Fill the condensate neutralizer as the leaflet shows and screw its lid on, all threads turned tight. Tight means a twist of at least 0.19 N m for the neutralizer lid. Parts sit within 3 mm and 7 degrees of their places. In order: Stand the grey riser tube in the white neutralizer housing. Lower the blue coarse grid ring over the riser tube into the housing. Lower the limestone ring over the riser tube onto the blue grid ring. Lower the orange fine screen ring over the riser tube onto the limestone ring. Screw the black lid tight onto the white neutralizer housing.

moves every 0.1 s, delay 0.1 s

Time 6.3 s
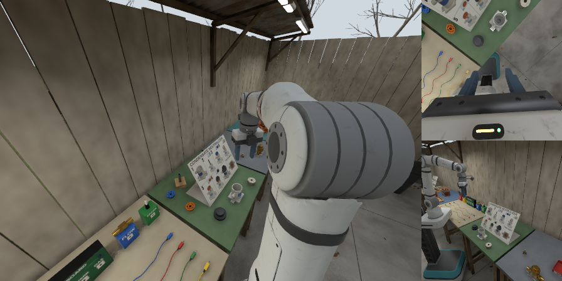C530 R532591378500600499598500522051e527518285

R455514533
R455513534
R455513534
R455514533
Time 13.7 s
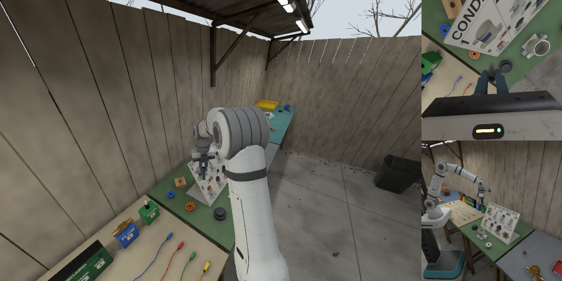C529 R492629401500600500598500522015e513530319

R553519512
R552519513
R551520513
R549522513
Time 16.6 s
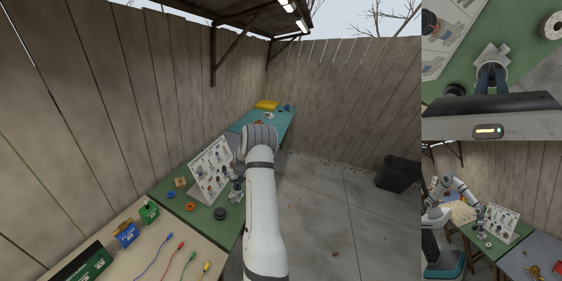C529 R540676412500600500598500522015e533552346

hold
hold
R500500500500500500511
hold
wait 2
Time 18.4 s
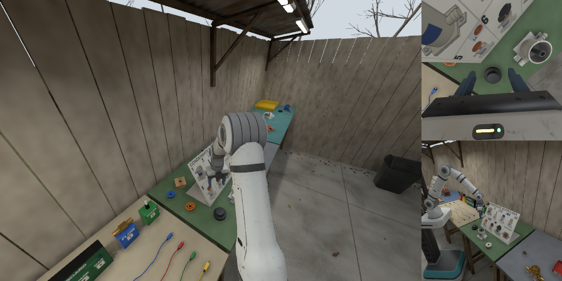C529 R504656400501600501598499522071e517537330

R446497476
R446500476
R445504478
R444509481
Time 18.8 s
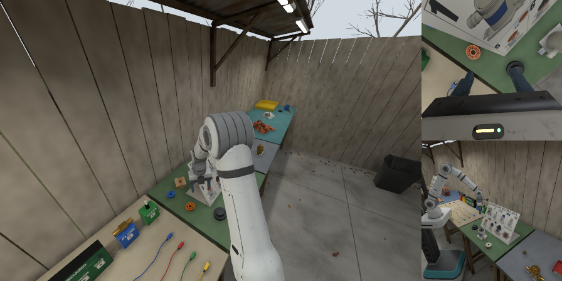C529 R482655391501600501598499522076e507535325

R444513488
R444517496
R447520508
R451522521
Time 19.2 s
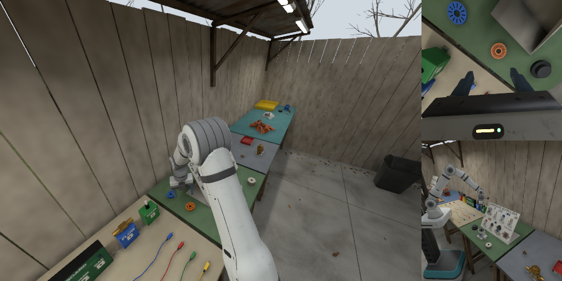C529 R459661387501600500598499522076e495539326

R456522532
R461523539
R467523541500500501500
R474522539
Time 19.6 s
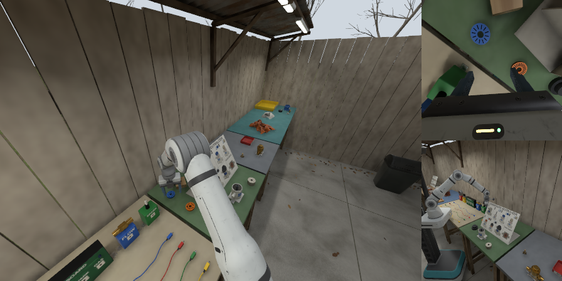C529 R442670400501600500598499522076e483553335

R481520534
R486519528
R491518520
R495516511
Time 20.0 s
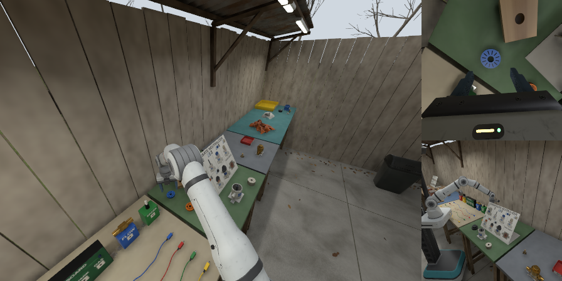C530 R434679412500600500598500522076e478570345

R498511505
hold
hold
hold
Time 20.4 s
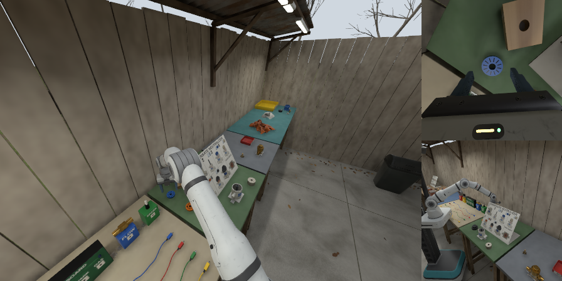C530 R433683415500600500598500522076e476576347

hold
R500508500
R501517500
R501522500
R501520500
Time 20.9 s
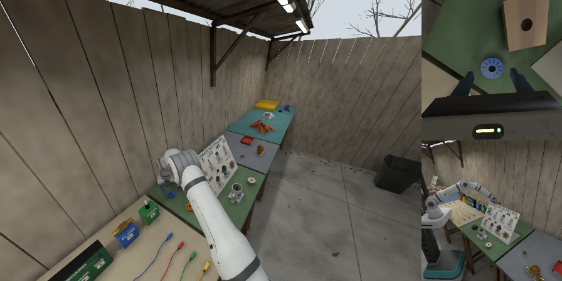C530 R434687415500600500598500522076e476577348

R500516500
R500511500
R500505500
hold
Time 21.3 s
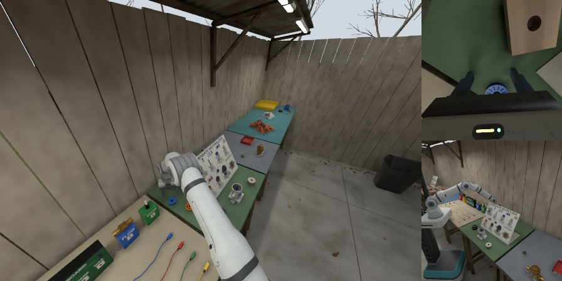C530 R434693415500600500598500522076e475581349

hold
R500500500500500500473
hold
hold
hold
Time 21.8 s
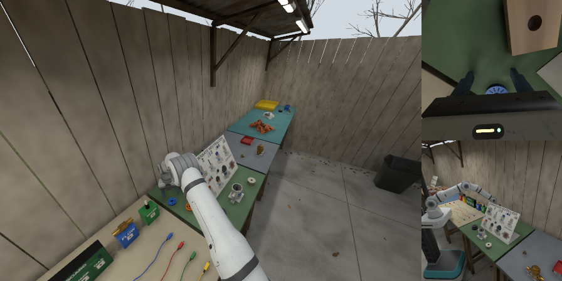C530 R434693415500600500598500522074e475582349

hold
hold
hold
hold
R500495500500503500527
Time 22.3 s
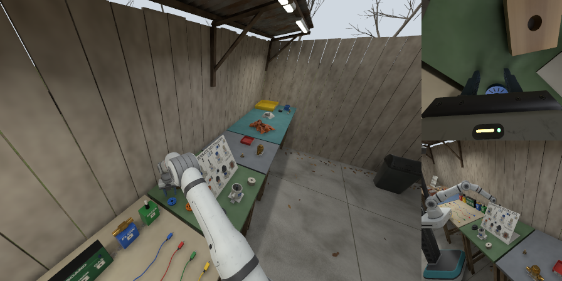C529 R434693415500600500598500522049e475582349

R500491500500507500500
R500489499500513500500
R500489499500518500500
R500489499500520500500
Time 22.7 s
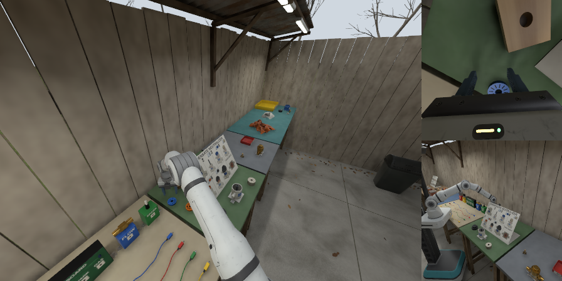C529 R434690415500600500600500509068e475580349

R501488499500520500500
R501488497500521500500
R501487497500521500500
R502487495500520500500
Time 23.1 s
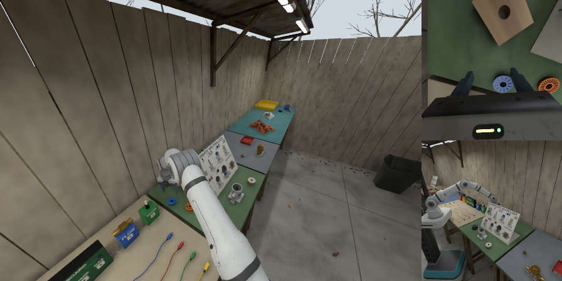C530 R434685414500600500598500480076e476577348

R503487493500520500500
R504488490500521500500
R504490489500521500500
R504494488500520500500
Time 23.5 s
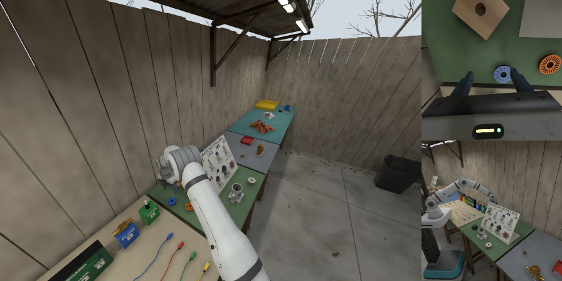C529 R435680411500600500588500453076e477571345

R504497488500520500500
R504499489500520500500
R504501490500520500500
R504503490500520500500
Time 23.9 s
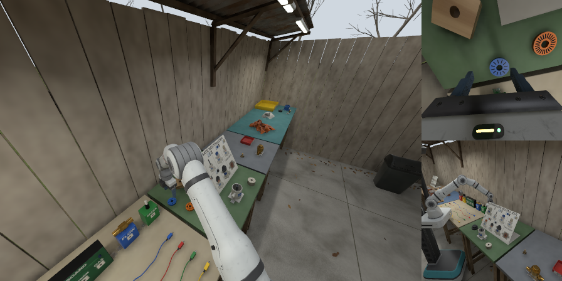C529 R436679406500600500571500430076e478567343

R504504491500521500500
R503505492500521500500
R502506494500520500500
R501506495500520500500
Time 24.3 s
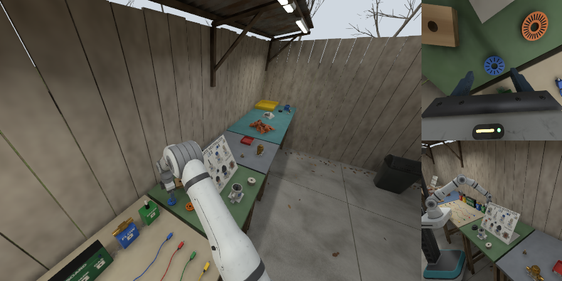C529 R438681403500600500548500412076e478565342

R501506496500520500500
R501506497500520500500
R501506499500520500500
R500505499500521500500
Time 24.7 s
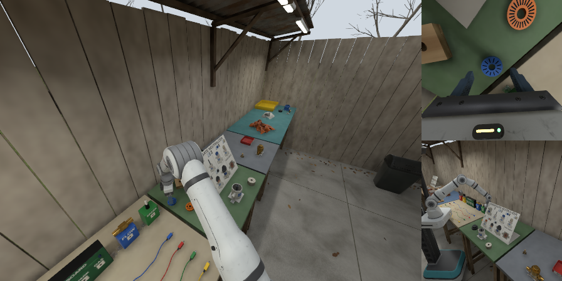C529 R438684402500600500521500402076e478565342

R500504500500519501500
R500502500501512501500
R500501500501505500500
hold
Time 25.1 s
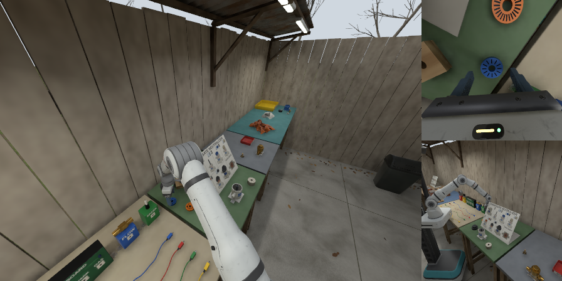C530 R438685402500600500500500400076e478566342

hold
hold
R501506500
R500513499
R500516499
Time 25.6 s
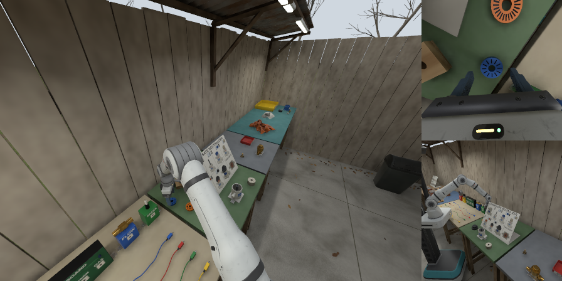C529 R438686402500600501499501400076e477566342

R500515500
R500511500
R500508500
hold
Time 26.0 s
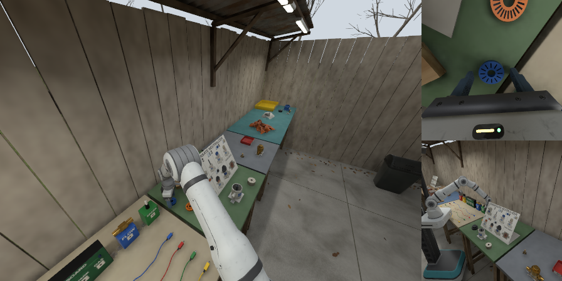C529 R438692401500600500499500400076e476570344

hold
hold
R500500500500500500473
hold
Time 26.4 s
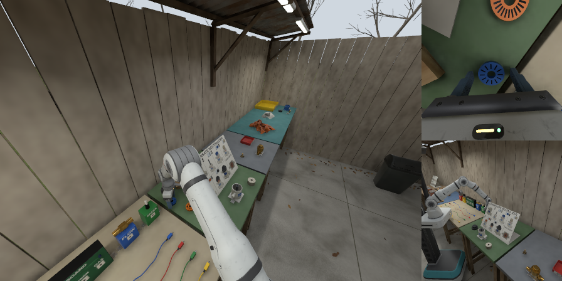C529 R438693401500600501499501400076e476571344

hold
hold
hold
hold
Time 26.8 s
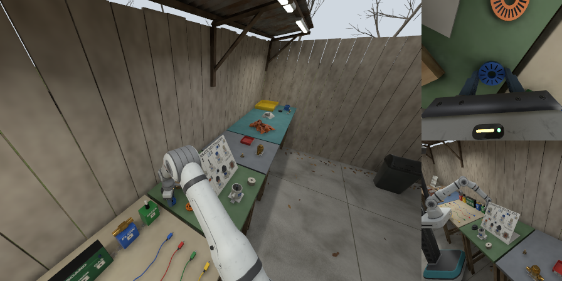C530 R438693401500600500499500400053e476571344

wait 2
R501493499500497500500
R502485498500494500500
R507476495500489500500
R514471489499485500500
R524466483499483500500
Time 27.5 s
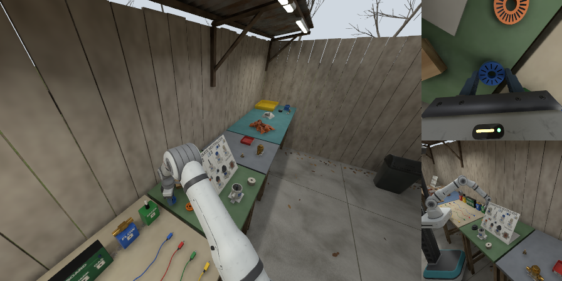C530 R439688401500600501508501400053e478567342

R532463477500482500500
R537462474500481500500
R538463473500480499500
R538464475499480499500
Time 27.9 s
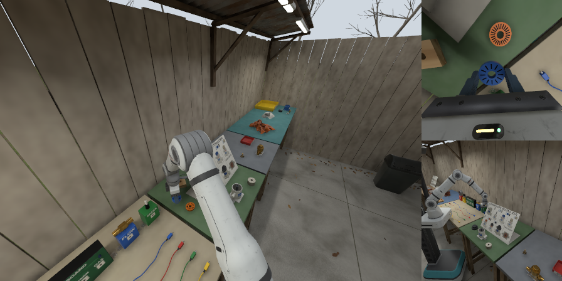C529 R451674392499600501532501405053e486550334

R540465479499480499500
R543469487499480499500
R547474496500480499500
R549482505500480500500
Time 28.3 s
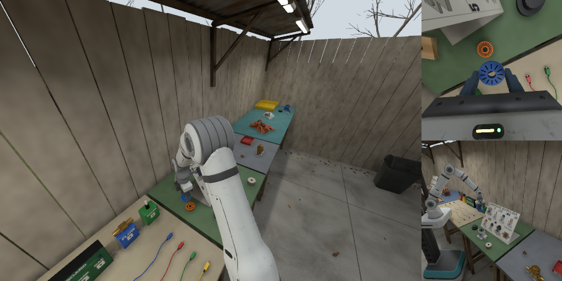C529 R467660384500600500558500418053e498537324

R551489512499480500500
R551495517499480499500
R550499520500480499500
R549501522500480499500
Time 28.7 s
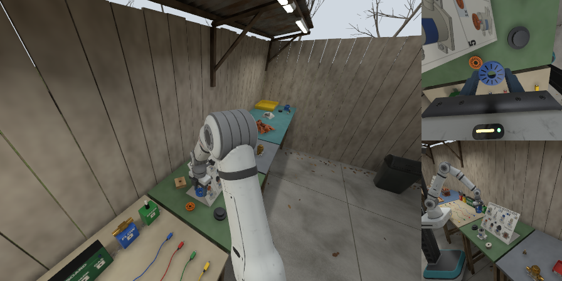C529 R487654388499600500578500438053e509533322

R549502523500479500500
R549504524500479500500
R550506524501480500500
R550507524501480499500
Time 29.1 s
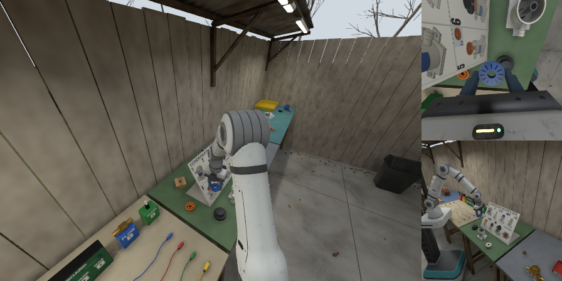C530 R507655397499600499593501463053e518535327

R550508525500480499500
R546509524500480499500
R541509521500480500500
R533509517501480500500
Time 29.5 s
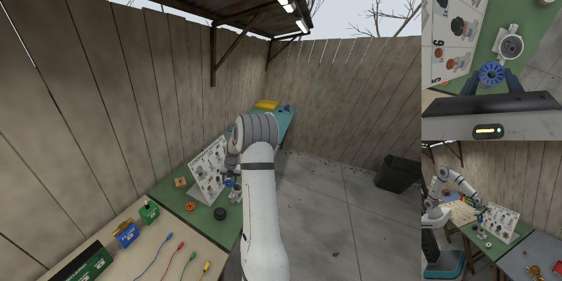C530 R527659406500600500599500490053e527540335

R527509514500481499500
R517509509500484499500
R509509505500487500500
R504505502
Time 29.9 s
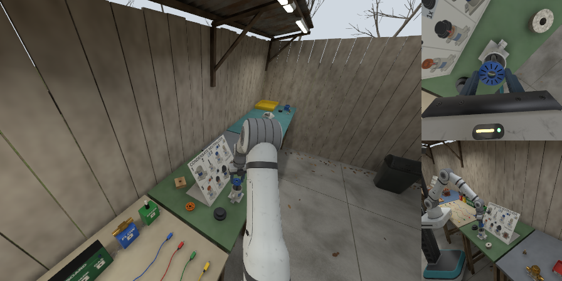C530 R539663412500600500599500516053e532545340

R501502500
R500500500
hold
hold
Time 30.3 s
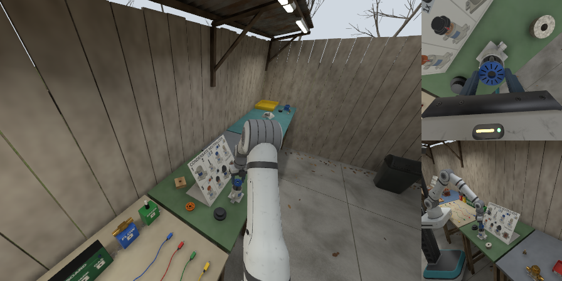C529 R540664413500600500598500522053e533546341

R500505499
R500511499
R500515499
R500516500
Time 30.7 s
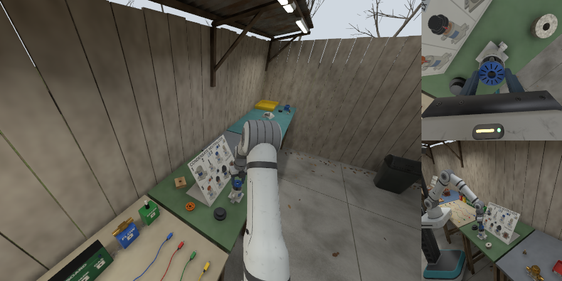C529 R540667412500600500598500522053e533547342

R500514499500499500500
R500512500
R500508500
R500506500
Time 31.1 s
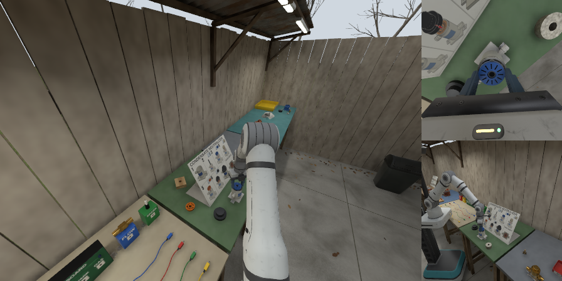C529 R540672412500600500597500522053e533549344

hold
R500501499
hold
hold
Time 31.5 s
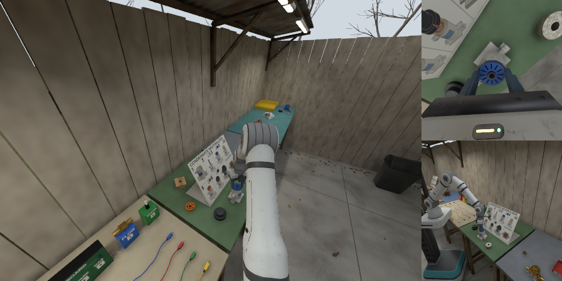C529 R540674412500600500597500522053e533550345

hold
R500500500500500500510
R500500500500500500509
hold
R500499500
hold
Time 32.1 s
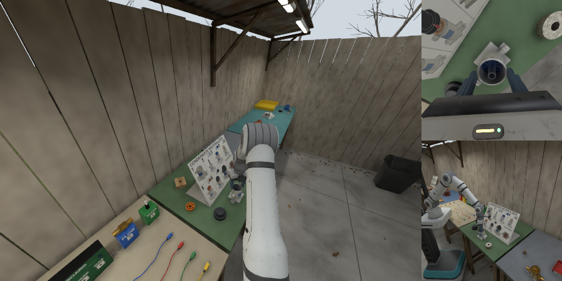C529 R540674412500600500597500522062e533550345

hold
R500495500
R500487500
R502478502
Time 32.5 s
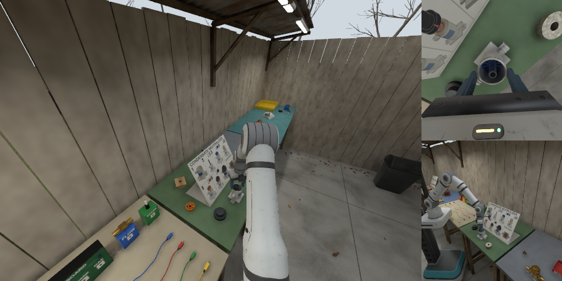C530 R540672412500600500597500522062e533550345

R506470505
R515469513500500500514
R526473523
R535484532
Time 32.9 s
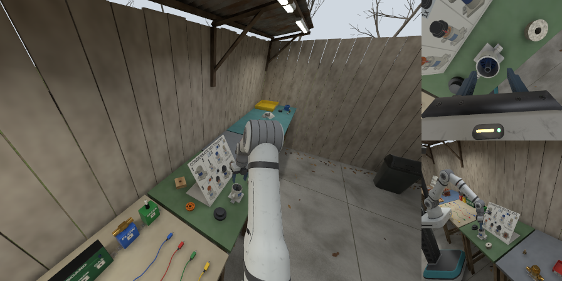C529 R544661416500600500597500523062e534546342

R539496536
R539509535
R536518533
R531525529
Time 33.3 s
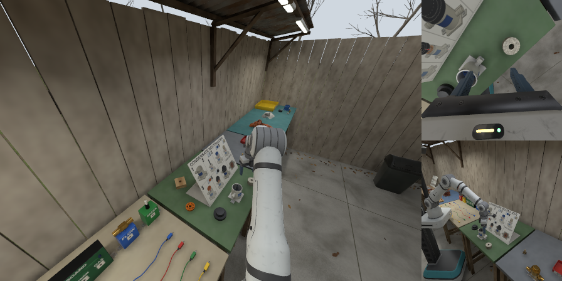C529 R559660429499600499597501523076e541555348

R526528524
R519528517
R513525511
R507521507
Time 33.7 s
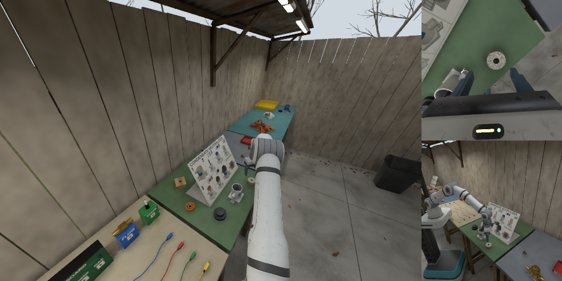C530 R569672438499600499597501523076e548570357

R503516504
R501510501
hold
R500501499
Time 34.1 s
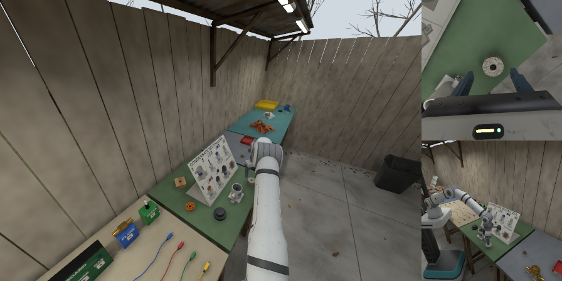C530 R570677439500600500597500523076e549576359

hold
R500500500
R500501500
R501509500
R502518499
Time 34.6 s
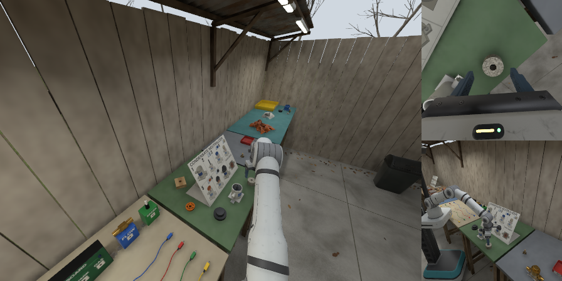C529 R570678439500600500597500523076e549576359

R502522499
R502521500
R501517500
R500512500
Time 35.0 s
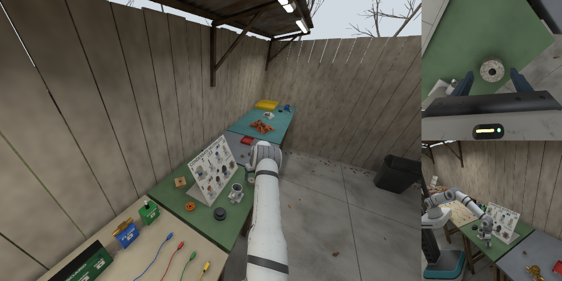C529 R571686439500600500597501523076e550581361

hold
hold
hold
R500500500500500500473
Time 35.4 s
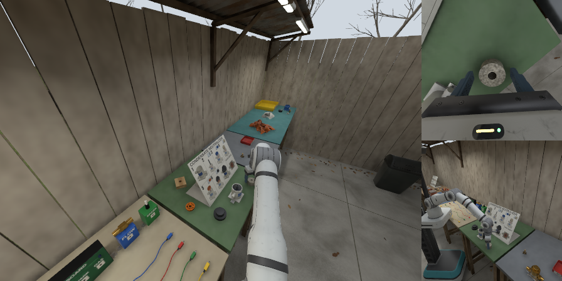C529 R571689439500600500597500523076e550582362

hold
hold
hold
hold
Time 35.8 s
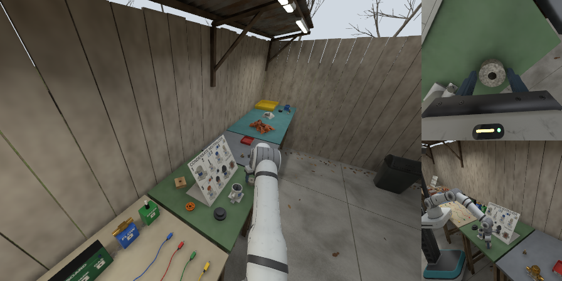C530 R571689439500600500597500523058e550583362

hold
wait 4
R500493499
R500485499
R497473497
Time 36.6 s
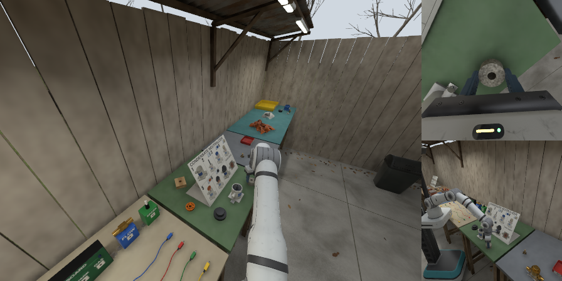C530 R571688439500600500597500523052e550582361

R492466493
R486457487
R480453482
R475451478
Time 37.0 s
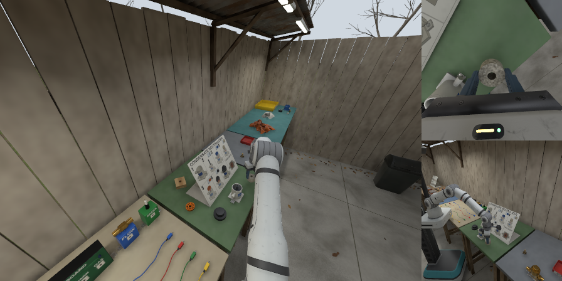C530 R568676437500600500597500523052e548571357

R471454474
R467460471
R464468468
R463482468
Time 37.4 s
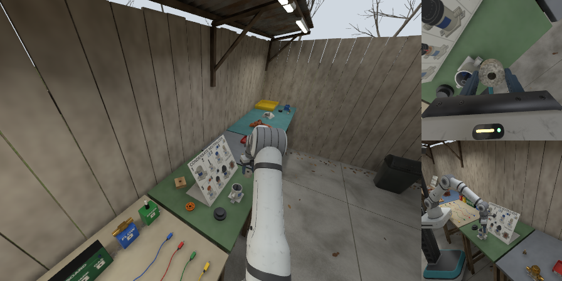C530 R557657427500600500597500523052e541553346

R465496469
R472508475
R480515482
R489517490500500500500
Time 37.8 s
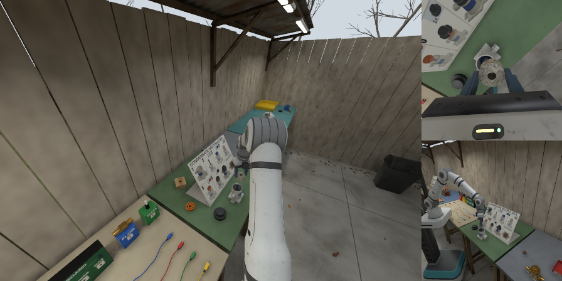C529 R543654415500600500597500522052e534543338

R495515495
R498508499
hold
hold
